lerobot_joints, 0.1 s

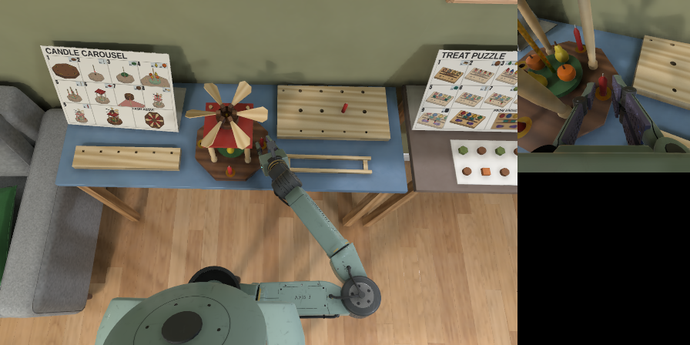R joints 95 98 -96 131 -113 29 32, 727 -114 74, 77 28 -58, 34 -94 0, 28. Torso joints 570. Base. Camera 215 -109 1236, 33 1 -94, 2 -100 0
{"j1.pos": 95.2, "j2.pos": 97.8, "j3.pos": -95.6, "j4.pos": 131.0, "j5.pos": -113.5, "j6.pos": 29.5, "j7.pos": 31.7, "grip.pos": 23, "t1.pos": 569.8, "forward.pos": 0.0, "left.pos": 0.0, "turn_left.pos": 0.0}

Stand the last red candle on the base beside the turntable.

{"j1.pos": 98.4, "j2.pos": 100.8, "j3.pos": -95.1, "j4.pos": 131.3, "j5.pos": -106.8, "j6.pos": 26.7, "j7.pos": 26.5, "grip.pos": 23, "t1.pos": 569.8, "forward.pos": 0.0, "left.pos": -0.1, "turn_left.pos": 0.0}
